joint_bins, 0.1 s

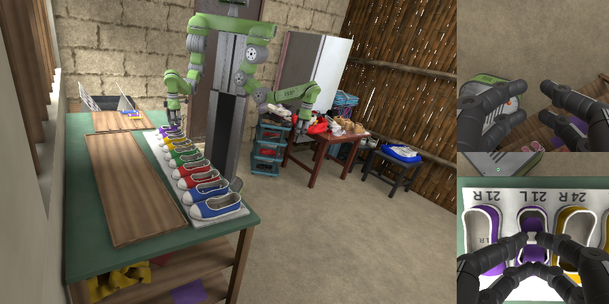R joints -10 -16 61 69 112 162 67, 451 -116 887, -7 5 -100, 62 79 0, 5, tips 19 -11 146, 18 10 145, -18 5 145, -18 -5 145. L joints 72 -22 77 62 111 158 -126, 200 564 930, 0 0 -100, 96 27 0, 12, tips 18 15 147, 18 -14 147, -18 -14 147, -18 14 147. Torso joints 713. Base. Camera 1630 598 1420, -86 -27 -44, -36 92 13

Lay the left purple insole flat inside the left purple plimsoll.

128 127 127 126 137 117 137 0 128 128 128 128 128 128 128 128 128 128 128 128 128 128 129 127 128 128 128 26 128 128 128 128 128 128 128 128 128 128 128 128 127 128 128 128
